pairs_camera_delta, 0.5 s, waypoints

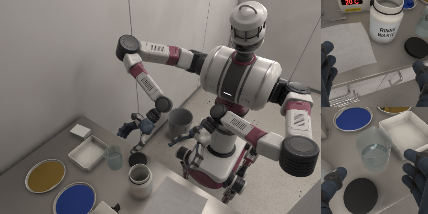R -145 158 983, -69 72 9, -52 -58 63, 88, tips 0 -53 145, 23 52 147, 0 52 147, -23 52 147. L 90 201 920, -69 72 1, -58 -56 59, 122, tips 0 71 145, 23 -69 147, 0 -69 147, -23 -69 147. Camera 896, 0 -73 -68

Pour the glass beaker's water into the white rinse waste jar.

R: position x=-40 y=+43 z=+7 rotation rx=-0.1 ry=+0.3 rz=-0.4 grip=-1 index index_x=+0 index_y=-1 index_z=+0 middle middle_x=+0 middle_y=+0 middle_z=+0 ring ring_x=+0 ring_y=-1 ring_z=-1 | L: position x=+0 y=+0 z=+0 grip=-1 thumb thumb_x=+0 thumb_y=+0 thumb_z=+0 index index_x=+0 index_y=+1 index_z=+0 middle middle_x=+0 middle_y=+0 middle_z=+0 ring ring_x=+0 ring_y=+0 ring_z=+0
